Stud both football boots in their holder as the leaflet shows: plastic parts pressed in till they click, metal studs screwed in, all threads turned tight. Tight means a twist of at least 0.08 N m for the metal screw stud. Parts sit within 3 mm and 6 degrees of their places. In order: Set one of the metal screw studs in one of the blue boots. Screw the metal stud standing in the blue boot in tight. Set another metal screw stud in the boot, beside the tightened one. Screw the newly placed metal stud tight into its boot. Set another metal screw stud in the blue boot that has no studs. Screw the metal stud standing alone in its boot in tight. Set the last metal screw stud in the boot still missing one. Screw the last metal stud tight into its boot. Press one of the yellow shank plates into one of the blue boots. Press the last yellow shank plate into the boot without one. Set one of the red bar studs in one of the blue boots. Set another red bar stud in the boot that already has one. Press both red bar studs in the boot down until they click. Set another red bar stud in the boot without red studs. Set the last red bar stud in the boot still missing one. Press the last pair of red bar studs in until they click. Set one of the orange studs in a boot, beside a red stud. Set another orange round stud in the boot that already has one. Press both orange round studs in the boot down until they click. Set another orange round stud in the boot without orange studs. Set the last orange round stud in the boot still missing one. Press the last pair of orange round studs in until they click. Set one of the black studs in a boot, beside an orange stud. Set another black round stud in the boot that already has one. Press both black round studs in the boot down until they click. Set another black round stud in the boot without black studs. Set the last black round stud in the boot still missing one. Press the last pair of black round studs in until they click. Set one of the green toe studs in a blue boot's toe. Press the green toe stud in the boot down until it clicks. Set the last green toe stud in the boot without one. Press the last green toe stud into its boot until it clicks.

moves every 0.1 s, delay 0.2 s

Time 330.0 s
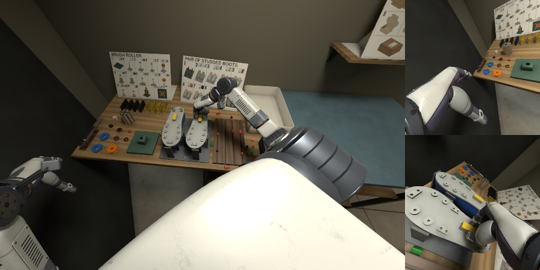C554 R496634375493600499401494512005t515533624i516560625m507545563r490543556l478542551e574611317 L389605286496598520568518429096t515512623i521394624m504394625r487393622l472396602e412626207 E460554

R501502500
R500503500
R499502500
hold
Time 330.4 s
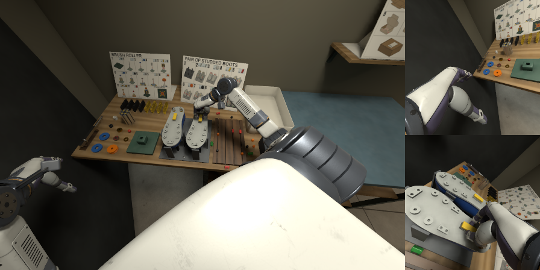C554 R497635375493600499401494512005t516533624i516560625m507545563r490543556l478542551e575612317 L389605286496598520568518429096t515512623i521394624m504394625r487393622l472396602e412626206 E460554

hold
hold
Rt503522492i504479491m500500501l501500501
R500503500t504533485i506469484
R500506499
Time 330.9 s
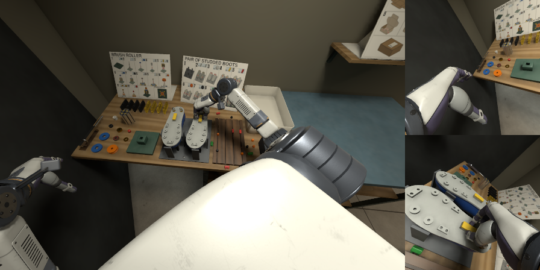C554 R496635375493600499401494512005t516533624i516560625m507545563r490543556l478542551e575612317 L389605286496598520568518429096t515512623i521394624m504394625r487393622l472396602e412626206 E460554

R500508499t505533485i506469484m500501499
R500509499
R499509500499500500500l500500499
hold
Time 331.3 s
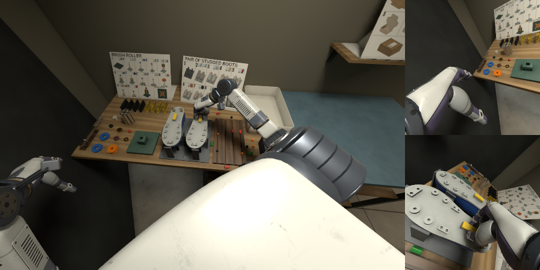C554 R496636375493600500401493512004t515533624i516560625m507545563r490543556l478542551e575612317 L389605286496598520568518429096t515512623i521394624m504394625r487393622l472396602e412626207 E460554

R500509500
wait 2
R499511500
R499513500
R500515500t504533485i507468484
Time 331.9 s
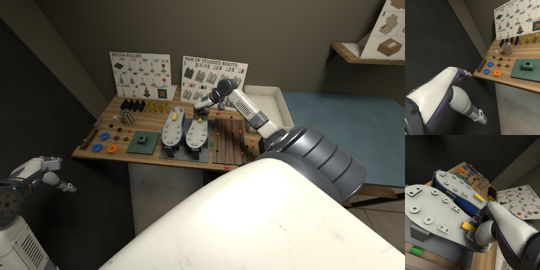C554 R496636376492600500401492512004t515533624i516560625m507545563r490543556l478542551e574612317 L389605286496598520568518429096t515512623i521394624m504394625r487393622l472396602e412626207 E460554

R500516500
hold
R499514499
R499510499
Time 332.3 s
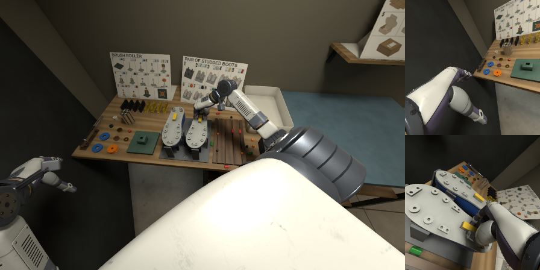C554 R496637376492600500401492512004t515533624i516559625m507545563r490543556l478542551e574612317 L389605286496598520568518429096t515512623i521394624m504394625r487393622l472396602e412626207 E460554

R500506500
R500504500
R499502500
hold
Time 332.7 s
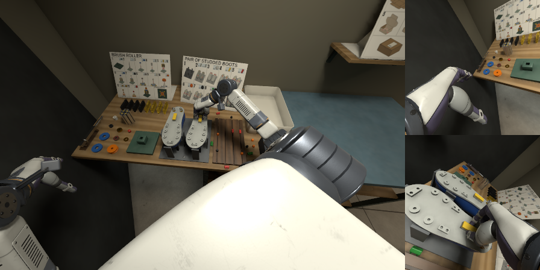C554 R496636375492600500401493512004t515533624i516560625m507545563r490543556l478542551e574612316 L389605286496598520568518429096t515512623i521394624m504394625r487393622l472396602e412626207 E460554

hold
R500503499
hold
hold
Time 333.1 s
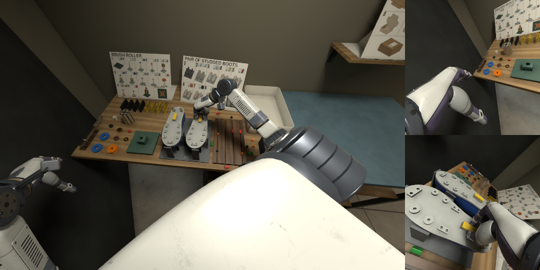C554 R496636375493600499401493512004t515533624i516559625m507545563r490543556l478542551e574612317 L389605286496598520568518429096t515512623i521394624m504394625r487393622l472396602e412626207 E460554

R500500500
hold
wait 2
R500500500
hold
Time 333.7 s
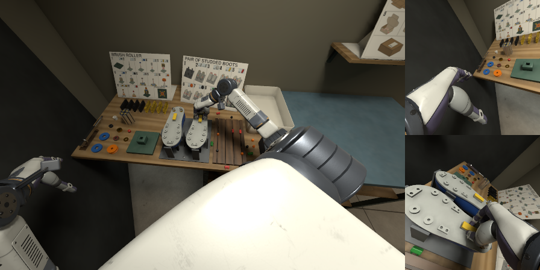C554 R496636375493600499401493512004t515533624i516560625m507545563r490543556l478542551e575612316 L389605286496598520568518429096t515512623i521394624m504394625r487393622l472396602e412626206 E460554

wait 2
Rt503524491i505477490
Rt500507498i501493498
Rt500499500i500501500
Rt500497500i500503500
Rt500495500i499505500m500500501
Rt500489500i499512500m500501503r500500503l500499501
Rt500491500i500510500m500498506r500498506l501498505
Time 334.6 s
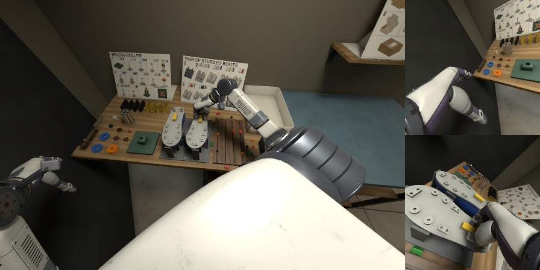C554 R496636375493600499401493512008t515531624i515562625m507545563r490543556l478542551e575612316 L389605286496598520568518429096t515512623i521394624m504394625r487393622l472396602e412626207 E460554

Rt500495500i500506500m499498508r500496505l501497505
Ri500501500m499498507r500498505l501499506
Rm500500505r500499504
Rr500501503l500500503
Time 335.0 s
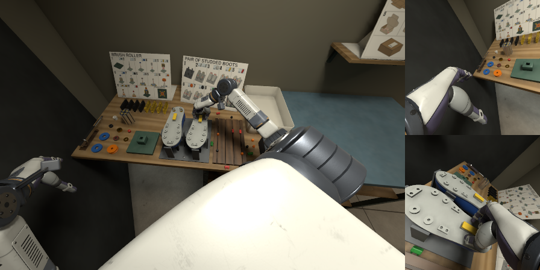C554 R496636375493600499401493512022t515521624i515573625m507544569r490541561l479540555e575612316 L389605286496598520568518429096t515512623i521394624m504394625r487393622l472396602e412626207 E460554

Rr500500502
R500499500m500500501
R500495500l500500501
R501490499500501500500
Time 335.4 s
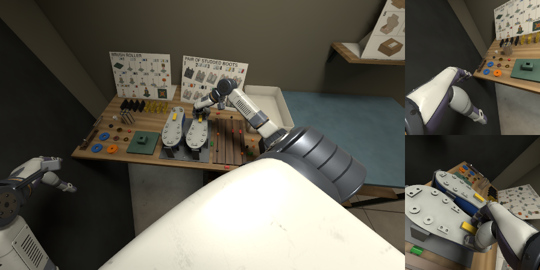C554 R496636375493600499401493512022t515521624i515573625m507544573r490540565l479539559e575612316 L389605286496598520568518429096t515512623i521394624m504394625r487393622l472396602e412626206 E460554

R505486499501506500500
R510485499502511499500
R516489499504516498500
R521495498505521498500
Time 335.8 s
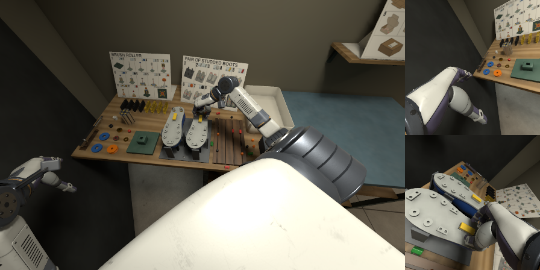C554 R498632375493600500402493517022t515521624i515573625m507543574r490540566l479539560e576611316 L389605286496598520568518429096t515512623i521394624m504394625r487393622l472396602e412626206 E460554

R527502498505526497500
R531507498506529496500e514511467
R537512498506533494500e509515462
R540517498506535493500
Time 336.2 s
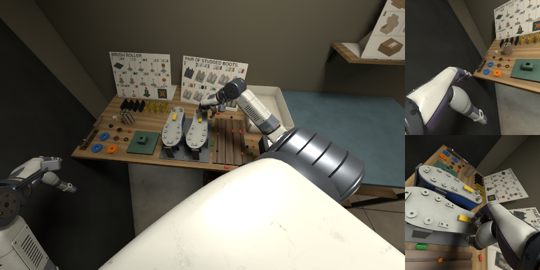C554 R506630374498600508411495545022t515521624i515573625m507543574r490540566l479539560e582612309 L389605286496598520568518429096t515512623i521394624m504394625r487393622l472396602e412626206 E460554

R542522498505537492500
R542525499504537492500
R542527500503537491500
R542529500502538490500
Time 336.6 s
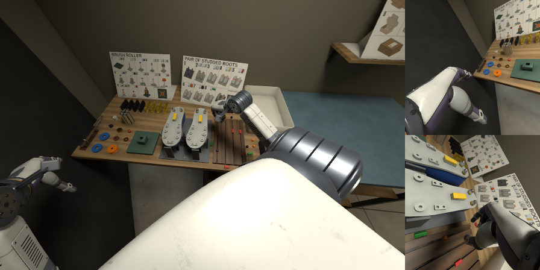C554 R523637374512599513441497580022t515521624i515573625m507543574r490540566l479539560e585618294 L389605286496598520568518429096t515512623i521394624m504394625r487393622l472396602e412626207 E460554

R538530500501537490500
R534530500500535490500
R525525501499528492500
R516520501499520494500
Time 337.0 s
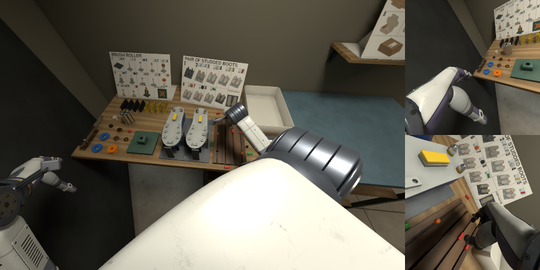C554 R539648373528596505487499599022t515521624i515573625m507543574r490540566l479539560e579624284 L389605286496598520568518429096t515512623i521394624m504394625r487393622l472396602e412626207 E460554

R506511500499511497500
R502505500
hold
hold
